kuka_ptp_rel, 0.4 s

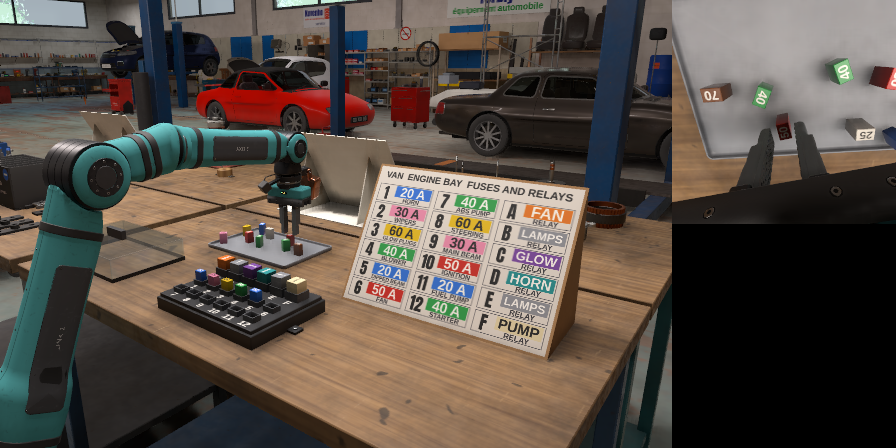R joints -5 17 80 0 83 -7, 826 63 50, 0 0 -100, -21 98 0, 24. Base. Camera -164 -961 483, 72 63 -28, 65 -76 -1

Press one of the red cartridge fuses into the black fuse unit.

PTP_REL {A1 -0.01, A2 0.02, A3 0.97, A4 0.00, A5 -1.01, A6 0.31}
